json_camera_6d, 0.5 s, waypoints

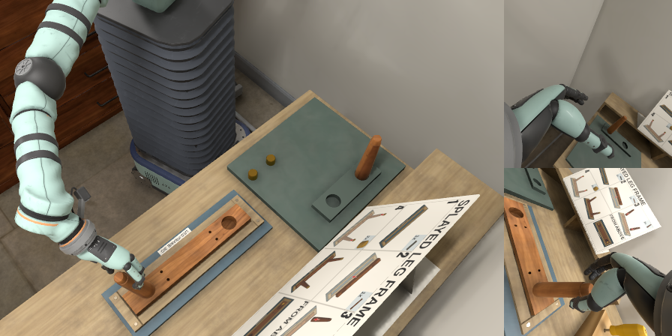R -240 200 853, 0 66 75, 93 28 -24, 47, tips 13 9 105, 18 69 106, 3 69 105. L 164 -426 1045, 1 99 -16, -98 -3 -22, 81, tips 13 10 103, 18 -89 104, 3 -89 105. Camera 1012, 2 -53 -85
{"right": {"position": [-0.240, 0.200, 0.853], "rotation": [0.369, -0.701, 0.610, 0.930, 0.277, -0.243], "gripper": 0.047, "thumb": [0.013, 0.009, 0.105], "index": [0.018, 0.069, 0.106], "middle": [0.003, 0.069, 0.105]}, "left": {"position": [0.164, -0.426, 1.045], "rotation": [0.217, -0.153, -0.964, -0.976, -0.028, -0.216], "gripper": 0.081, "thumb": [0.013, 0.010, 0.103], "index": [0.018, -0.089, 0.104], "middle": [0.003, -0.089, 0.105]}}

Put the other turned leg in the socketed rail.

{"right": {"position": [-0.196, 0.148, 0.820], "rotation": [0.311, -0.705, 0.637, 0.950, 0.230, -0.209], "gripper": 0.051, "thumb": [0.013, 0.008, 0.105], "index": [0.018, 0.071, 0.106], "middle": [0.003, 0.070, 0.105]}, "left": {"position": [0.164, -0.426, 1.045], "rotation": [0.217, -0.155, -0.964, -0.976, -0.028, -0.215], "gripper": 0.081, "thumb": [0.013, 0.010, 0.103], "index": [0.018, -0.089, 0.104], "middle": [0.003, -0.089, 0.105]}}
